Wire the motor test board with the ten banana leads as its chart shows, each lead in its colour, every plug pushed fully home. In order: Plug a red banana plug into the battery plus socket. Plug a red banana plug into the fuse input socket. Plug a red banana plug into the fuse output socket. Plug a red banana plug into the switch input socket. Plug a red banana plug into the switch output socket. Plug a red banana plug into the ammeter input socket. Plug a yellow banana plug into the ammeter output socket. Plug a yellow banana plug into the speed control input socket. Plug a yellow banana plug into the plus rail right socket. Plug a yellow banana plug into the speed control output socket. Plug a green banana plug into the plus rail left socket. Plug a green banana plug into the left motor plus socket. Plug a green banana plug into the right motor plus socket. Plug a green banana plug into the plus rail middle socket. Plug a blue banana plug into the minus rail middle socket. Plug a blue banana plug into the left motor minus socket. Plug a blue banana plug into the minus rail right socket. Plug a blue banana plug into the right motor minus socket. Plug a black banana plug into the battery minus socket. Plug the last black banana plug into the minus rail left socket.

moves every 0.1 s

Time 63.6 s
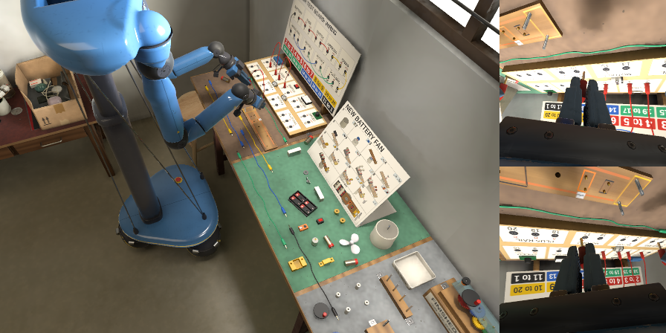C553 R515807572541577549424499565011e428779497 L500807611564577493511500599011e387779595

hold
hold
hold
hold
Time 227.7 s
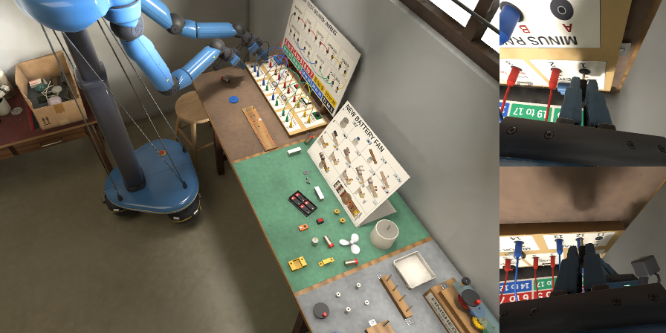C553 R493814652552577538440500580011e411774569 L524822680564577506490501600011e411758660

L500506500
L499505500
hold
hold
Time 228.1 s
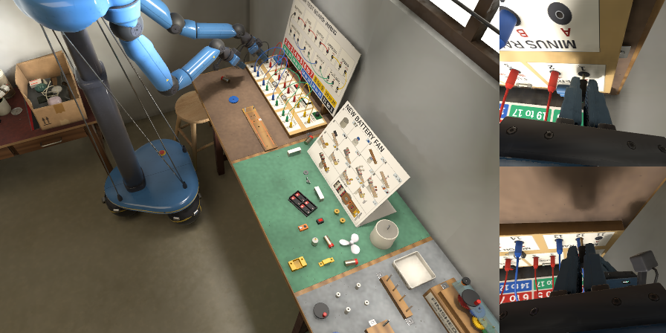C553 R492814652552577538440500580011e411774569 L524823680565576506490501600011e411758660

L499508500500500502500
R500500500 L498512500500500503500
L498513499
L497516499
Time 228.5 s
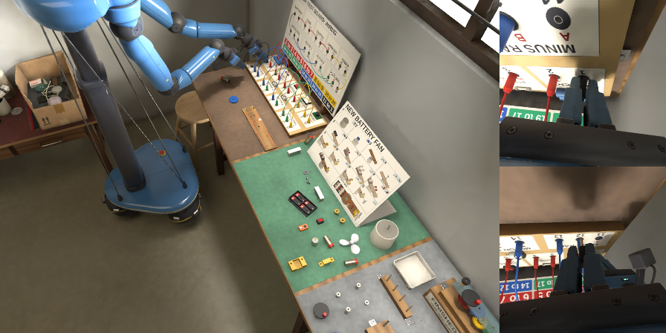C553 R492814652552577538440500580011e411774569 L524825680564577506490500600011e412757661

L497516500500500503500
hold
hold
L499506500499500502500
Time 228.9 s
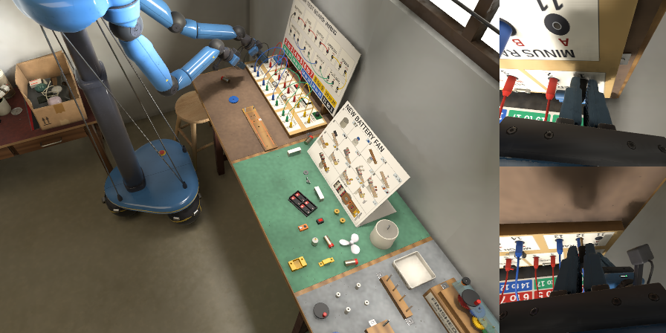C553 R492814652552577538440500580011e411774569 L524826680564576507490500600011e413756661

L500502500500500501511
L500501500500500501500
L500500500
hold
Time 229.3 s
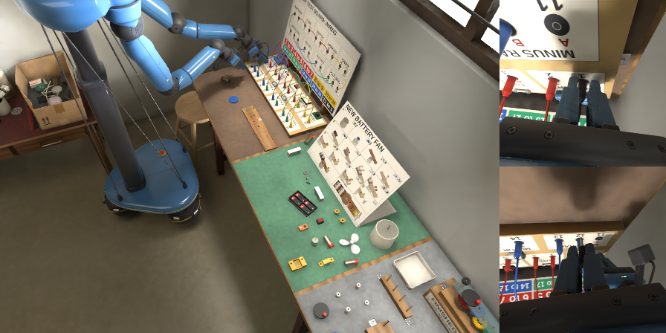C553 R493814652551577538440500580011e411774569 L524826680564576506490500600022e412757660

L500499500
L497496500
L492492499
L485486500
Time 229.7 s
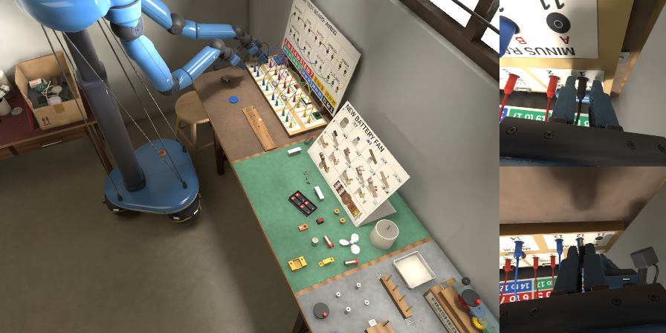C553 R493814652551577538440500580011e411774569 L523824680564577506490500600022e409759660

L478481502
L470482506
L463484510
R502500503 L457486514
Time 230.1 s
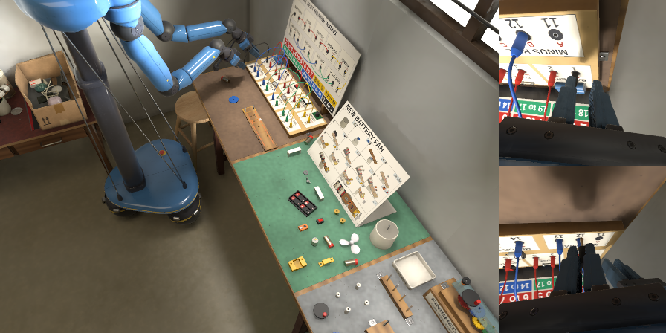C553 R493814652551577538440500580011e411774569 L510817683564577506490500599022e395768659

R504500509 L454488516
R509500519 L453489518
R513501527 L453489518
R515503530 L455490517
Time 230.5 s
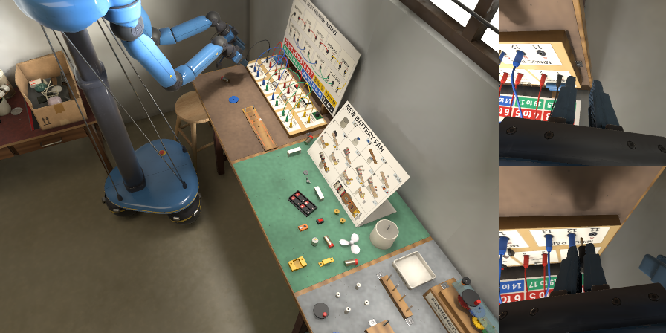C553 R496815660552577538440500580011e416771575 L490811690564577506490500600022e378775657

R515506528 L458490517
R512509519 L466492513
R509510511 L477495508
R506509505 L488497504
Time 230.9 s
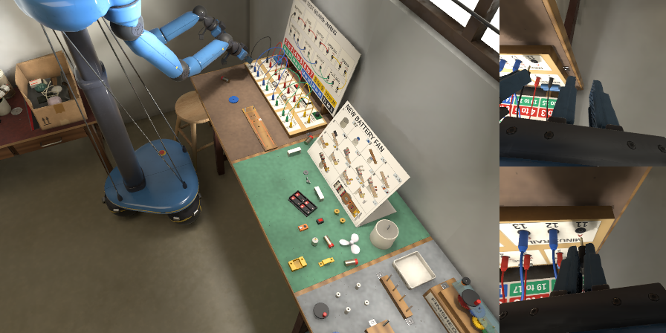C553 R502818669552577538440500580011e422766584 L475808696564577506490500600022e368777655

R504505502
R502503501 L499500501
hold
L500500500
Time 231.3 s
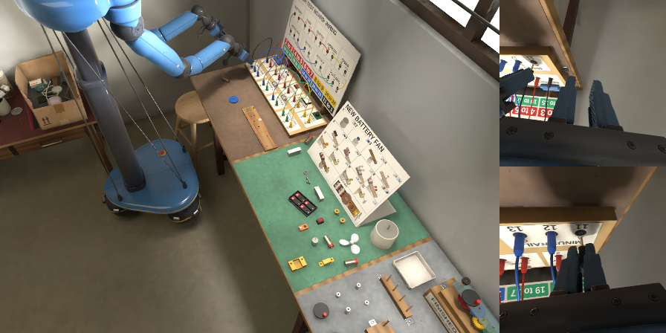C553 R503820670552577538440500580011e423765585 L474807696564577506490500600022e367777655

hold
hold
R499502499
R499504500
R500506500
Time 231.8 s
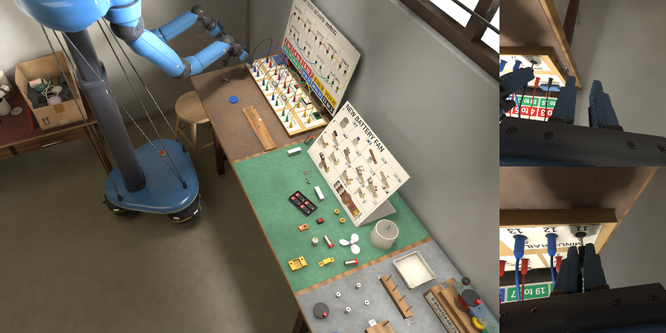C553 R503821670551577538440500580011e423765585 L474807696564577506490500600022e367777655

R500506500
R500507500
R500506500
R499505500
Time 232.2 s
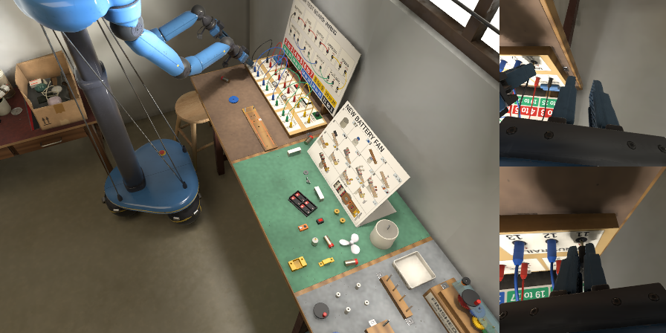C553 R503823670552576538440500580011e424765586 L474807696564577506490500600022e367777655

hold
hold
R499508499499499501500
R498512499499499502500
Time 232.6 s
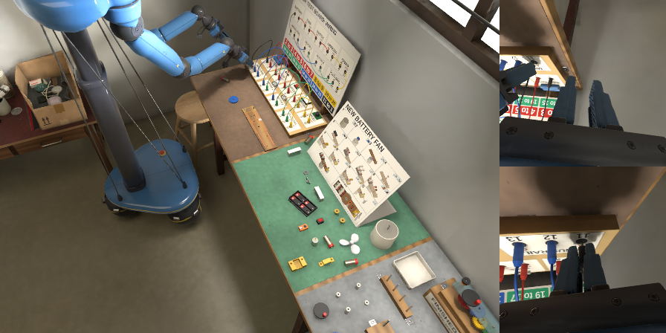C553 R503824670552576538440500580011e423765586 L474807696564577506490500600022e367777655

R498514498
R497516498498500502500
R497516498498500503500
hold
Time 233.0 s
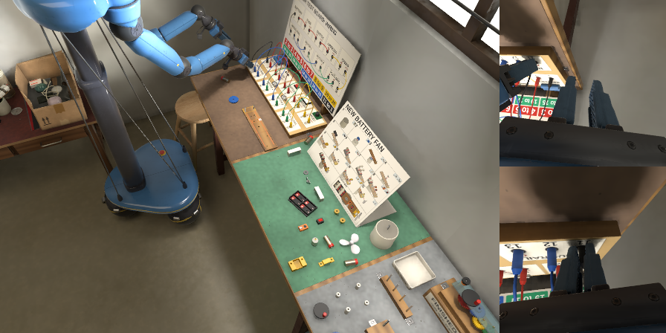C553 R503826670552576539440500580011e424764586 L473807696564577506490500600022e367777655

hold
hold
R499506499499500502500
R499502499499500501511
R500501500
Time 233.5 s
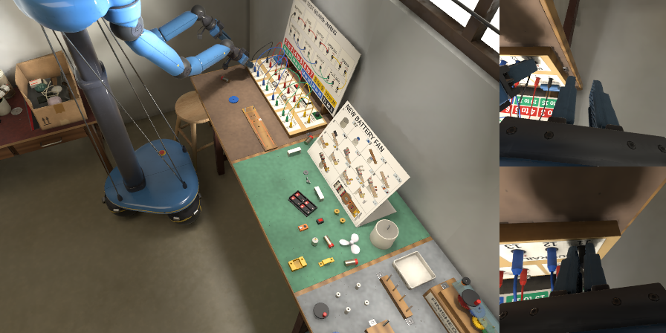C553 R503826670552576539440500580011e424765586 L474808696564577506490500600022e367778655

R499500500500500500500
hold
hold
R498496498
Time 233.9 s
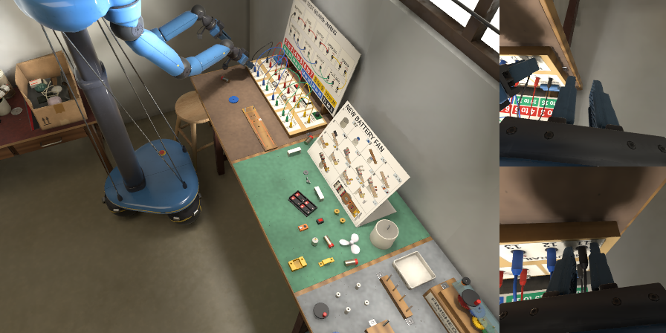C553 R503826670552576539440500580022e423765586 L474807696564577506490500600022e367777655

R494491495
R487485490 L498500500
R480481485500499500540 L495499500500500500540
R473479479500499500540 L487497500500501500540
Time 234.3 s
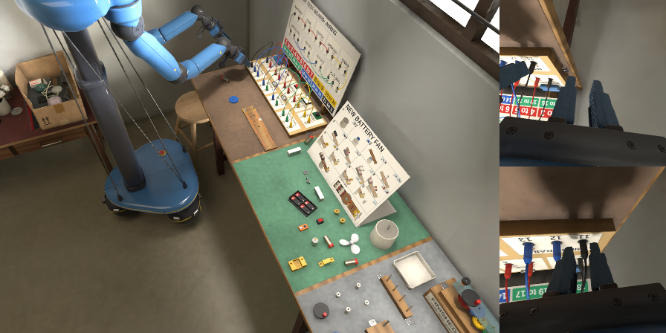C553 R499821666552576539440500580022e418769580 L473808696564577506490500600022e366778655

R467479473500499500540 L479495500500502500540
R464478469500498500540 L471494500500502500540
R464477468500496500540 L466492500500502499540
R466478469500496500540 L465493500500503500540
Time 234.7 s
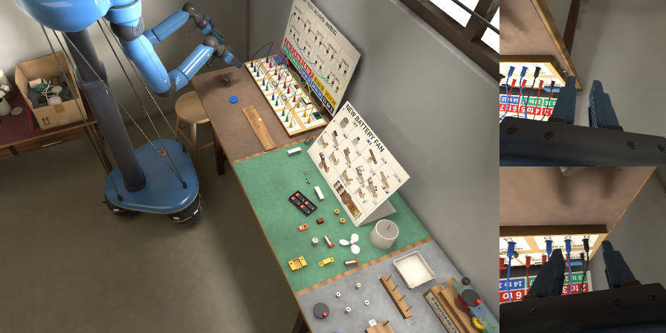C553 R482810653550576541437500578059e406776565 L461805696564576504493500600022e358779651

R468479471500496500535 L468494500500503500540
R476484477499497500500 L476495500500502500540
R485490485499498500500 L484497500500501500540
R493495493 L493499500500501501535
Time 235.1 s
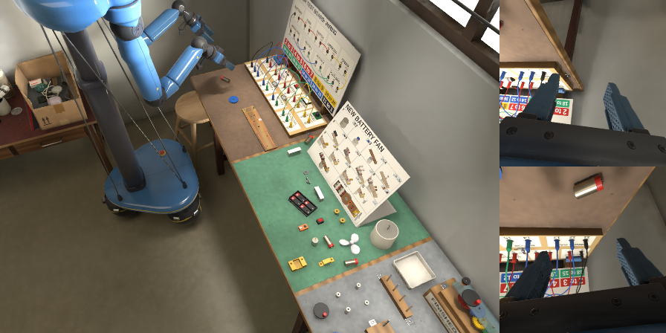C553 R471803643548576543433500574094e398778555 L450802696565576502496500600062e352779646

hold
L501500501500500500500
hold
hold
